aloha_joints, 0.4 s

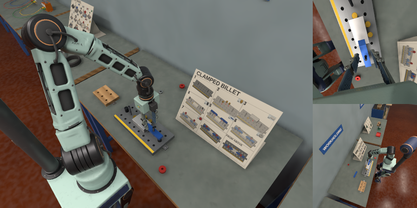R joints -71 26 -66 134 38 41 68, 356 75 113, 0 0 -100, 100 -1 0, 45. Torso joints 407. Base. Camera 13 -418 869, 43 54 -73, 73 -68 -7
[-1.233, 0.456, -1.145, 2.335, 0.662, 0.718, 1.180, 0.32, 0.407, 0.000, 0.000, 0.000]

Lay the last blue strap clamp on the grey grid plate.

[-1.263, 0.569, -1.080, 2.130, 0.692, 0.846, 1.354, 0.32, 0.407, 0.000, 0.000, 0.000]
